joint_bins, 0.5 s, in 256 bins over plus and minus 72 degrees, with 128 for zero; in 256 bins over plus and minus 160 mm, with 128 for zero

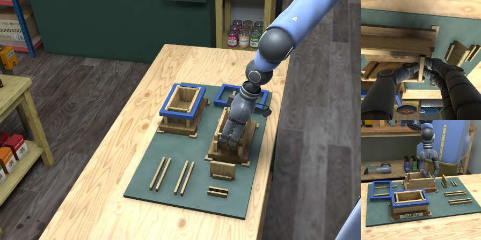R joints 128 15 -113 126 -51 5 75, 598 119 92, 23 23 -94, -61 79 5, 3, tips 0 -14 176, 15 12 177, -15 12 178. Torso joints 482. Base. Camera -163 812 993, 65 -44 -62, -60 -79 -7

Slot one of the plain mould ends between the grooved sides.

129 129 129 128 127 130 128 21 128 104 139 128 148 136 128 148 136 128 128 128 128
